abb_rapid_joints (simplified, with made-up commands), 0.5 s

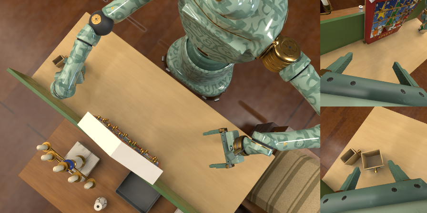R joints 88 26 -81 38 118 -143 -158, 580 -403 73, -39 -39 -83, -70 71 0, 76. L joints 115 81 -96 126 108 -58 21, 500 261 250, 53 -47 -71, -66 -75 0, 110. Torso joints 254. Base. Camera 569 84 1335, -8 -6 -100, -62 79 0
T_ROB_R: MoveAbsJ [88.0,26.1,-80.9,38.3,118.1,-143.5,-158.1], v10, fine, tool0;
T_ROB_R: g_MoveTo 75.9;
T_ROB_L: MoveAbsJ [115.4,80.5,-95.8,126.2,108.2,-58.5,21.2], v10, fine, tool0;
T_ROB_L: g_MoveTo 110.0;
Set_torso [254.1];
Set_base [0.0,0.0,0.0];

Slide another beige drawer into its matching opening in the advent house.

T_ROB_R: MoveAbsJ [85.1,26.0,-79.7,37.4,112.2,-137.6,-162.8], v60, fine, tool0;
Set_base [-0.1,0.0,0.0];
